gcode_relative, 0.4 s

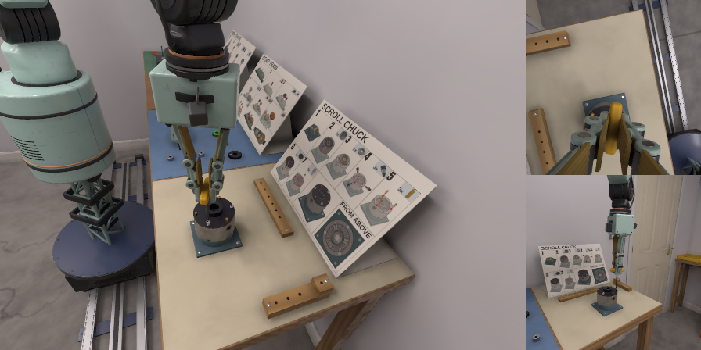R -287 -735 1062, 0 0 -100, -28 96 0, 14. Base. Camera -640 -920 1419, 77 15 -62, 27 -96 9

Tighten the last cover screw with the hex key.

G91 G1 X-0.9 Y-1.3 Z-1.3 A0.1 B0.1 C31.1 S10.8
